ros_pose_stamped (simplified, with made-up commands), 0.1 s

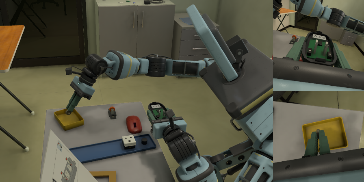R 829 -74 70, 55 24 -80, 42 -91 1, 6. L 501 100 137, 14 -99 0, -99 -14 -2, 60. Camera 732 998 734, -14 -86 -48, -99 15 3
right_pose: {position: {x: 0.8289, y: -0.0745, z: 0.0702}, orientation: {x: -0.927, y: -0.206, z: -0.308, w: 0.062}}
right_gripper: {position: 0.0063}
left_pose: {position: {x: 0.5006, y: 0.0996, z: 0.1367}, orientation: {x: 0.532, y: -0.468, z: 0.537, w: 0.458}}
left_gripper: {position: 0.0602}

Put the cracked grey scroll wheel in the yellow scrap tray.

right_pose: {position: {x: 0.8272, y: -0.0731, z: 0.0642}, orientation: {x: -0.927, y: -0.206, z: -0.308, w: 0.063}}
right_gripper: {position: 0.0000}
left_pose: {position: {x: 0.5005, y: 0.0998, z: 0.1370}, orientation: {x: 0.532, y: -0.468, z: 0.537, w: 0.458}}
left_gripper: {position: 0.0502}
